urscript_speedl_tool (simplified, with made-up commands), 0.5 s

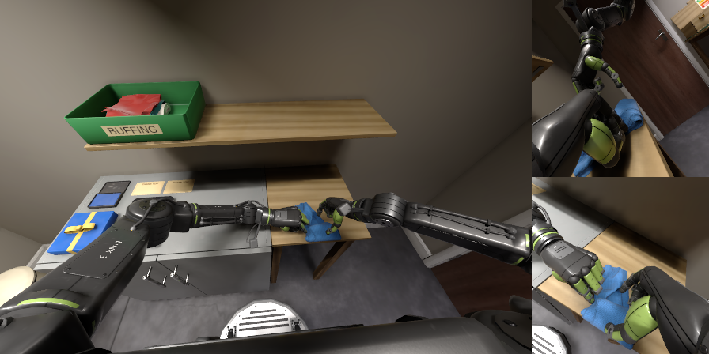R 199 557 292, -28 95 -16, -19 10 98, 38, tips 15 10 124, 15 83 125, 7 44 74, -10 41 66, -22 39 59. L 141 620 289, 66 75 -3, -75 66 5, 0, tips 21 -44 80, 17 -48 125, 6 -43 74, -10 -40 66, -22 -38 60. Base. Camera 1441, 0 75 67, 100 0 0

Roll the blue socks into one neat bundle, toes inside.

right: speedl(in_tool([0.008, -0.053, -0.008, -0.57, 0.01, -0.15]), a=5)
right: rq_move(145)
right: set_thumb([0.001, -0.004, 0.000])
right: set_index([0.000, 0.004, 0.000])
right: set_middle([0.000, 0.000, 0.000])
right: set_ring([0.000, 0.000, 0.000])
right: set_little([0.000, 0.000, 0.000])
left: speedl(in_tool([0.000, 0.000, 0.000, 0.00, 0.00, 0.00]), a=5)
left: rq_move(255)
left: set_thumb([0.000, 0.000, 0.000])
left: set_index([0.000, 0.000, 0.000])
left: set_middle([0.000, 0.000, 0.000])
left: set_ring([0.000, 0.000, 0.000])
left: set_little([0.000, 0.000, 0.000])
set_base([0.000, 0.000, 0.000])
